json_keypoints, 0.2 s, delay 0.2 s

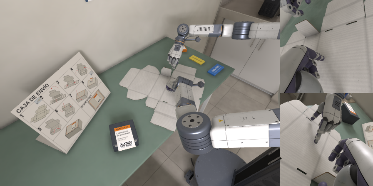R 610 -197 88, -1 13 -99, -12 98 13, 28, tips 16 17 107, 16 77 108, 6 43 75, -10 40 66, -21 39 59. L 530 -26 26, 0 -2 -100, -59 81 -2, 71, tips 16 12 123, 15 -105 124, 6 -44 74, -10 -40 66, -21 -39 60. Base. Camera 376 631 764, 34 -57 -75, -86 -51 0
{"right": {"points": [611.6, -212.1, 207.5, 612.8, -220.7, 85.4, 606.9, -173.1, 91.6], "thumb": [16.0, 16.9, 106.7], "index": [16.0, 77.0, 107.7], "middle": [6.3, 43.4, 75.2], "ring": [-9.6, 40.1, 65.9], "little": [-21.4, 39.1, 59.3]}, "left": {"points": [529.6, -23.5, 146.2, 502.9, 11.1, 25.5, 556.8, -62.6, 27.0], "thumb": [15.5, 11.9, 122.8], "index": [15.3, -105.3, 123.8], "middle": [6.0, -43.5, 74.2], "ring": [-10.0, -40.0, 66.4], "little": [-21.3, -39.2, 59.8]}, "base": [0.0, 0.0, 0.000]}

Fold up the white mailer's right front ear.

{"right": {"points": [509.9, -245.2, 202.6, 509.1, -254.9, 80.6, 514.4, -206.9, 86.4], "thumb": [15.7, 16.6, 106.6], "index": [15.9, 77.1, 107.7], "middle": [6.3, 43.1, 74.7], "ring": [-9.7, 40.1, 66.1], "little": [-20.6, 38.9, 59.3]}, "left": {"points": [529.8, -23.0, 114.0, 503.5, 11.7, -6.8, 557.4, -62.1, -5.2], "thumb": [15.4, 11.6, 123.4], "index": [15.3, -105.4, 123.9], "middle": [6.0, -43.5, 74.1], "ring": [-10.1, -40.2, 66.7], "little": [-21.1, -39.2, 59.8]}}
